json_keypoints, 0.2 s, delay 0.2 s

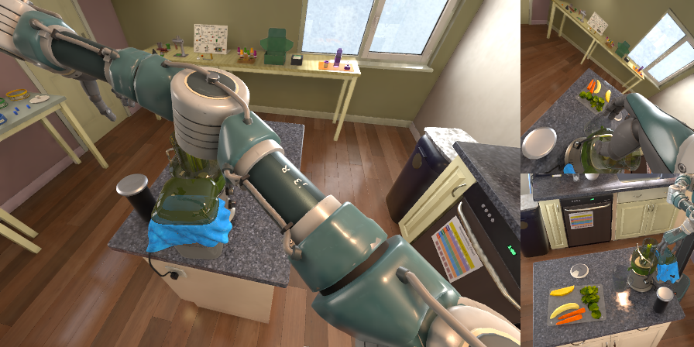R 721 40 468, 5 -5 -100, 76 -65 7, 48, tips 15 15 125, 24 78 126, 6 78 125, -10 41 66, -21 39 60. Base. Head -28 45. Camera 127 -38 724, 62 -34 -71, -47 -88 0
{"arm": {"points": [714.6, 45.7, 587.4, 694.9, 62.3, 465.4, 746.1, 18.2, 469.9], "thumb": [14.6, 15.3, 124.8], "index": [24.5, 77.9, 126.0], "middle": [6.4, 78.0, 125.4], "ring": [-10.1, 40.5, 65.8], "little": [-21.1, 39.3, 59.9]}, "base": [0.0, 0.0, 0.000], "head": [-0.493, 0.784]}

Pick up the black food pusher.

{"arm": {"points": [714.9, 46.7, 587.3, 695.1, 63.4, 465.3, 746.6, 19.2, 469.8], "thumb": [14.7, 14.5, 124.8], "index": [24.4, 78.0, 125.9], "middle": [6.3, 78.3, 125.4], "ring": [-10.1, 40.5, 65.2], "little": [-20.9, 39.3, 60.1]}, "base": [15.8, 54.4, -0.072]}
